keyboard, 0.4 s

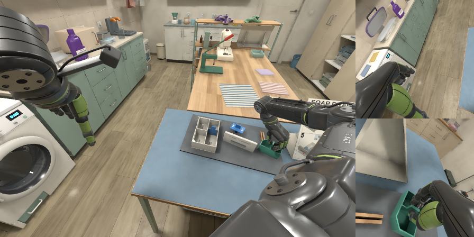R 466 563 456, 1 100 1, 78 0 -63, 5, tips 16 40 122, 21 58 124, 4 61 124, -12 59 122, -28 61 109. L -221 242 254, 0 100 0, 55 0 -83, 96, tips 15 12 123, 21 -106 124, 4 -106 125, -13 -107 122, -28 -104 102. Base. Camera 629, 0 66 75, 100 0 0

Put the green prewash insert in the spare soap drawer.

R> r2 w1 x5 thumb 1 4 -1 index -1 -3 0 middle 0 -2 0 ring 0 -3 0 little 1 -3 0
